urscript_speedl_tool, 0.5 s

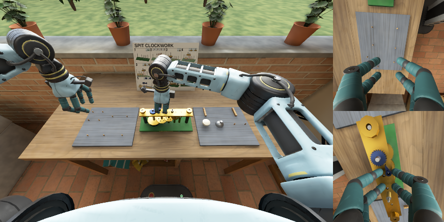R -17 429 347, 0 100 0, 19 0 98, 17, tips 18 -19 130, 19 14 130, -19 14 130, -19 -14 130. L -333 341 293, 0 100 0, 5 0 -100, 33, tips 19 24 131, 19 -25 131, -19 -24 131, -19 24 131. Base. Head 0 52. Camera 552, 0 79 61, 100 0 0

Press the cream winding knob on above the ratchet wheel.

speedl(in_tool([-0.020, 0.001, -0.036, 0.00, 0.00, 0.05]), a=5) # right
rq_move(152) # right
set_thumb([0.000, -0.032, 0.004]) # right
set_index([0.000, 0.051, 0.007]) # right
set_middle([0.000, 0.038, 0.008]) # right
set_ring([0.000, -0.038, 0.007]) # right
speedl(in_tool([-0.001, 0.000, 0.000, 0.00, 0.00, 0.00]), a=5) # left
rq_move(179) # left
set_thumb([0.000, 0.000, 0.000]) # left
set_index([0.000, 0.000, 0.000]) # left
set_middle([0.000, 0.000, 0.000]) # left
set_ring([0.000, 0.000, 0.000]) # left
set_base([0.000, 0.000, 0.000])
set_head([0.00, 0.00])
